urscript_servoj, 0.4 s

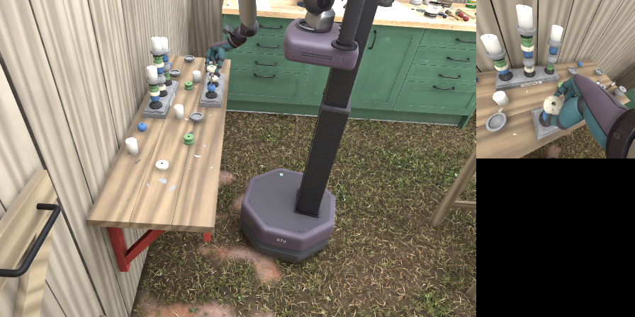R joints -23 59 -24 131 -12 -51 64, 458 30 977, 18 37 -91, 89 -45 0, 26, tips 14 18 124, 15 73 125, 6 45 63, -10 43 56, -21 42 51. Torso joints 890. Base. Camera 32 1362 1625, 16 -75 -64, -97 -25 6
servoj([-0.4062, 1.0287, -0.4161, 2.2851, -0.2053, -0.8956, 1.1182])
rq_move(186)
set_thumb([0.014, 0.018, 0.124])
set_index([0.015, 0.073, 0.125])
set_middle([0.006, 0.045, 0.063])
set_ring([-0.010, 0.043, 0.056])
set_little([-0.021, 0.042, 0.051])
set_torso([0.890])
set_base([0.000, 0.000, 0.0000])

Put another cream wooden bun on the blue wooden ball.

servoj([-0.4066, 1.0686, -0.4030, 2.2644, -0.1819, -0.9117, 1.1142])
rq_move(226)
set_thumb([0.015, 0.033, 0.121])
set_index([0.016, 0.058, 0.122])
set_middle([0.006, 0.044, 0.063])
